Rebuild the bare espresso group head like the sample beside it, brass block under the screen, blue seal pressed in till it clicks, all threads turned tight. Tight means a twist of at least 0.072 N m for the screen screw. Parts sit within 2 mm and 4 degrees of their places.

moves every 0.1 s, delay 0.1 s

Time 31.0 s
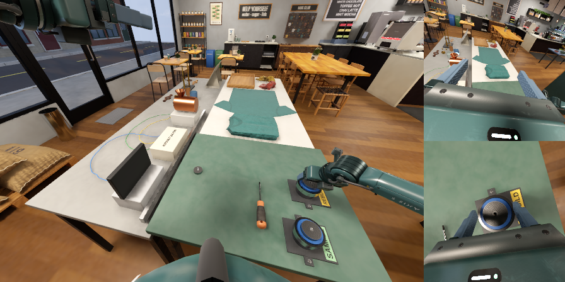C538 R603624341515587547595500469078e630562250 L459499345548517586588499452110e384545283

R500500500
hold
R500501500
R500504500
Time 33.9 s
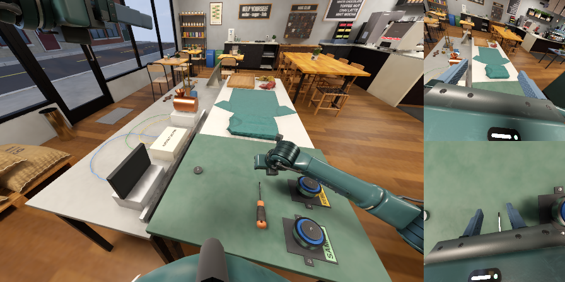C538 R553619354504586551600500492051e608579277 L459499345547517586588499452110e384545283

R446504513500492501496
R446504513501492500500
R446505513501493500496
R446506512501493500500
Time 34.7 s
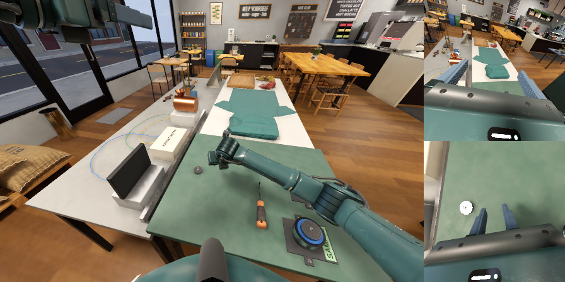C538 R507624366493585552599500514033e573583295 L459499345547517586588499452110e384545283

R458512509501494500500e465489510
R466512508501495501500e472489508
R475512507501497501500
R485512503
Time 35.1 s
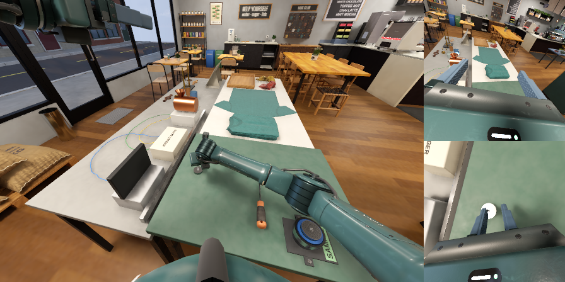C538 R489628370488584552597500522030e558580299 L459499345547517586588499452110e384545283

R492509502
R497506501
hold
hold
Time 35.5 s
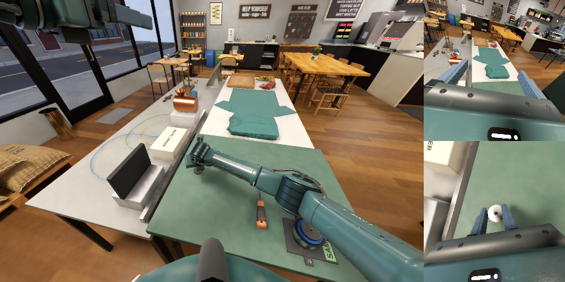C538 R485632371487584553597500523030e552580298 L459499345547517586588499452110e384545283

hold
hold
R501507499500500500496e501498501
R501512499500500500492e501496502
R501510500e500497502
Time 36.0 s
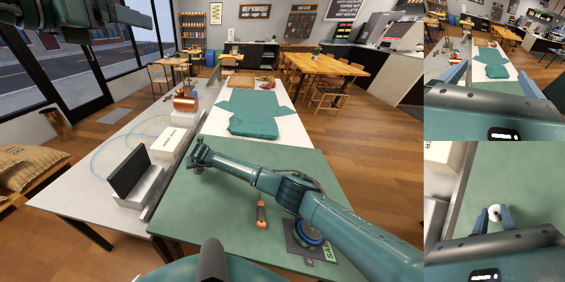C538 R485634371487584553597500523023e552580299 L459499345548517586588499452110e384545283

R500505501
hold
hold
hold
R500500499500499500478
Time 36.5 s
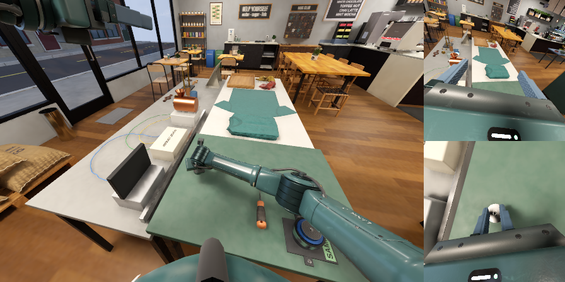C538 R485636371487584553597500523022e552579299 L459499345547517586588499452110e384545283

hold
hold
hold
hold
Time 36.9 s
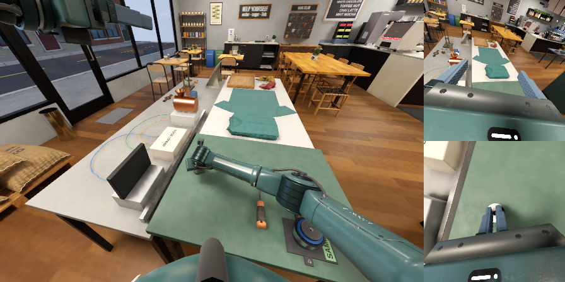C538 R485636371487584553597500524008e553580299 L459499345548517586588499452110e384545283

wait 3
R501493500
R504486500500501500500
R517480497500503500500
R533479492499505500500
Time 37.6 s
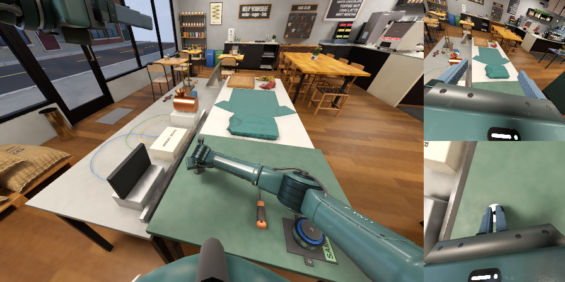C538 R486633371487584553597500524008e554579299 L459499345548517586588499452110e384545283

R546481489500506500500
R551484488500507500500
R554487487500507499500
R555489487499508499500
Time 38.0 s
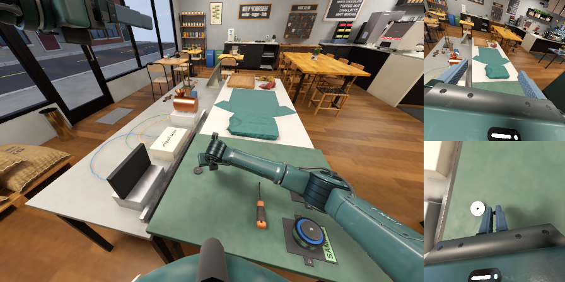C538 R503625367491584554599501516008e571578298 L459499345548517586588499452110e384545283

R556491487499508500500
R556491487500508500500
R555492486500507500500
R555493486500507500500
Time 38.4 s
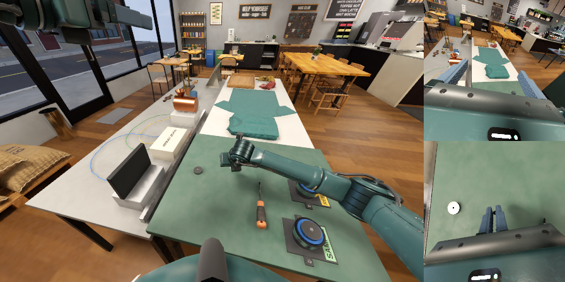C538 R526621361497584554600500504008e591577292 L459499345548517586588499452110e384545283

R555494487500508500500
R555494487499508499500
R555495487499508499500e536485473
R555496486500507500500e535481471
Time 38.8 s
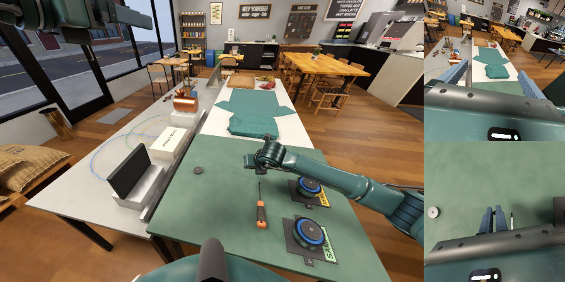C538 R549618355503584554600500494008e608574281 L459499345548517586588499452110e384545283

R555496486500507500500e532483468
R555497486500507500500e528483467
R555498487500508500500
R554499486499508500500
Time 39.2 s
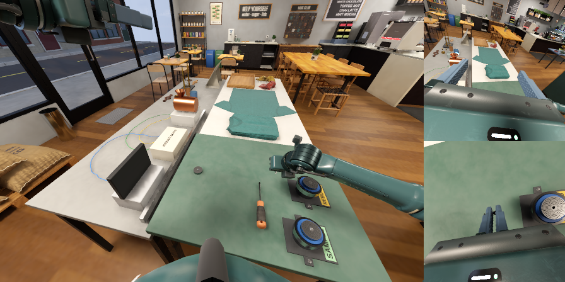C538 R572616349509584553599500483008e621566268 L459499345548517586588499452110e384545283

R550500488499507499500
R545502489500506499500
R537503491500505500500
R529504492500504500500
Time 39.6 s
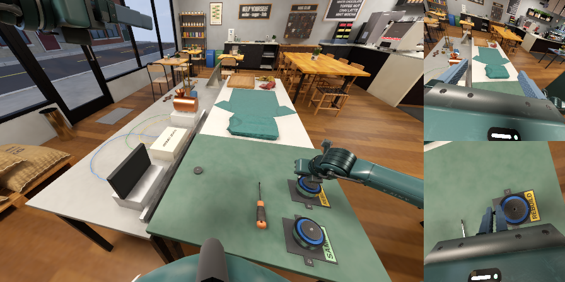C538 R593616343515584552596500473008e629559255 L459499345548517586588499452110e384545283

R519506495
R511507497
R505505499
hold
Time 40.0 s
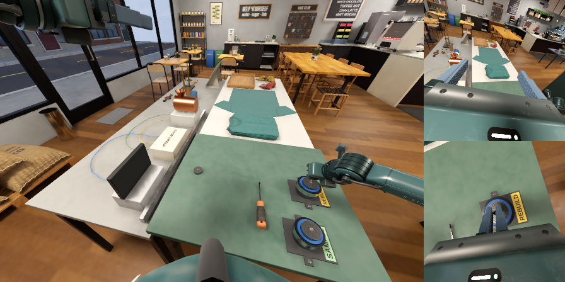C538 R603618340516584551595500469008e631555250 L459499345548517586588499452110e384545283

hold
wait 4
R500501500
R500503500
R500505500
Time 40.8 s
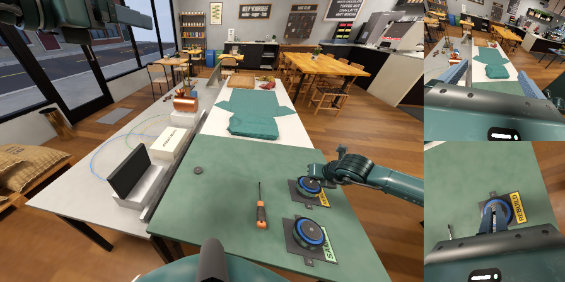C538 R603619340517584551595500469008e632555250 L459499345548517586588499452110e384545283

R500506500
R500506500
R500505500
R500505500
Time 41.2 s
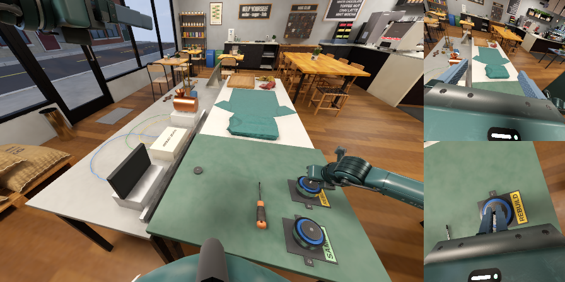C538 R603621340517584551595500469008e631556250 L459499345548517586588499452110e384545283

R500505500
R500504500
R500502500
hold
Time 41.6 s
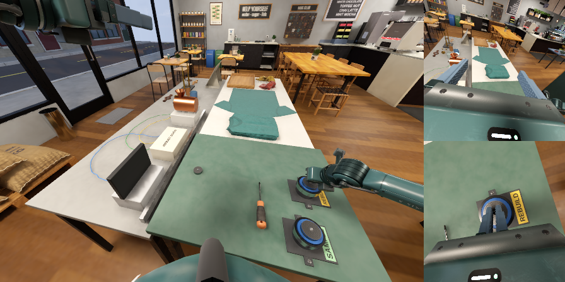C538 R603623340517584551595500469008e631557250 L459499345548517586588499452110e384545283

hold
R500500500500500500512
hold
hold
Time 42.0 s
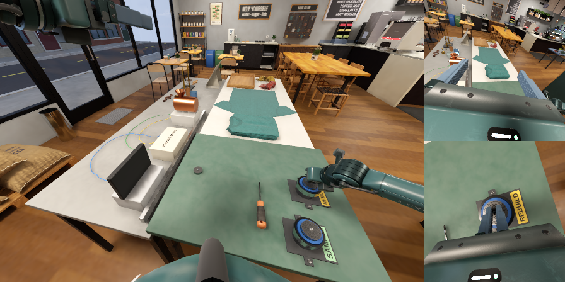C538 R603623340517584551595500469014e631557250 L459499345548517586588499452110e384545283

hold
R500500500498498501500
R500499500495494502500
R500499500490487502500
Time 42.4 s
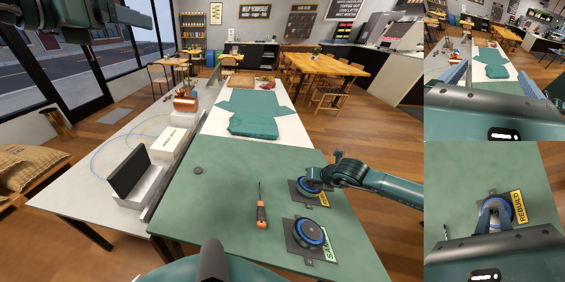C538 R603623340515585550596500471020e631557250 L459499345548517586588499452110e384545283

R499500499485479502500
R498501499482470501500
R498501499482461499500
R499501498482454496500
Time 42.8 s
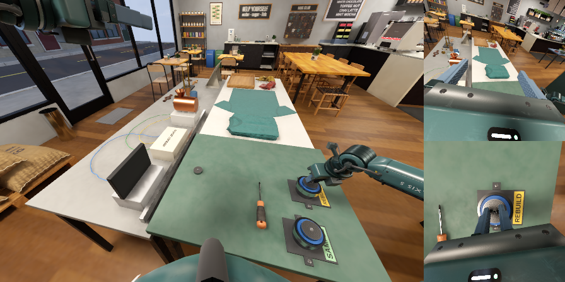C538 R603623340499595532600499505020e630556253 L459499345547517586588499452110e384545283

R499502497483450493500
R500502498485448491500
R500502498489447490500e488502525
R501502499494447492500
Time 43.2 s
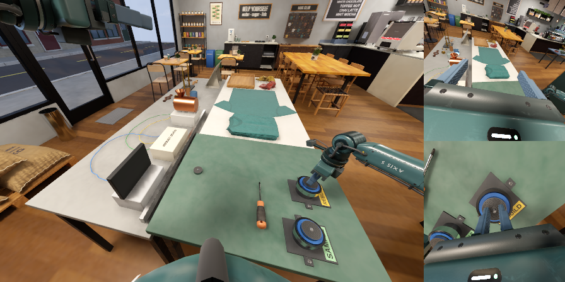C538 R602624339495600505571500570020e626559263 L459499345547517586588499452110e384545283

R501501499498448495500
R501500500500448498500
R500499500500447500500
R500500500500447500500
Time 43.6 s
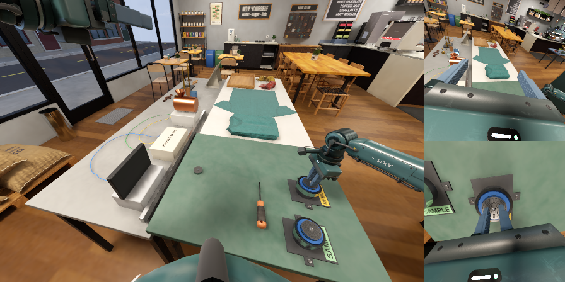C538 R603624339500600500503500600020e624559268 L459499345547517586588499452110e384545283

R500501500501447500500
R500500500501448500500
R500500500500448500500
R500500500500447500500
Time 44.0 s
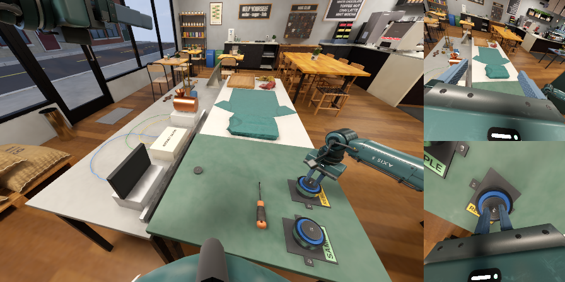C538 R603624339500600500433500574020e624558268 L459499345548517586588499452110e384545283

R500500500500447500500
R500500500501452500500
R500500500501464500500
R500500500500477500500
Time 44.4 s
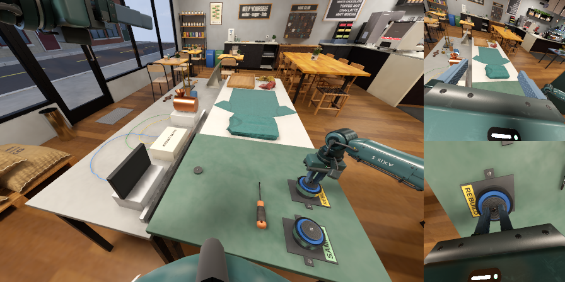C538 R603624339500600500401500512020e624558268 L459499345548517586588499452110e384545283

R500500500500489500500
hold
hold
hold
R500500500500502500480
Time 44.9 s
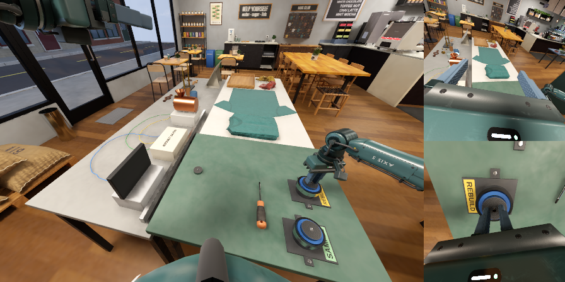C538 R603624339500600500400500497020e624557268 L459499345548517586588499452110e384545283

R501500500500508500500
R501500500500517500500
R501500500499534500500
R501500500499548500500e500498501
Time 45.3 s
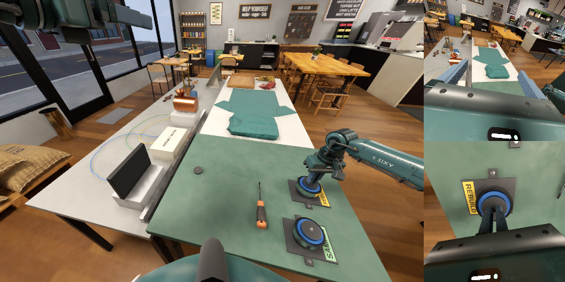C538 R603624339500600500400500510008e624558268 L459499345548517586588499452110e384545283

R500500500500555500500
R500500500500557500500
R500500500499557500500
R500500500499557500500
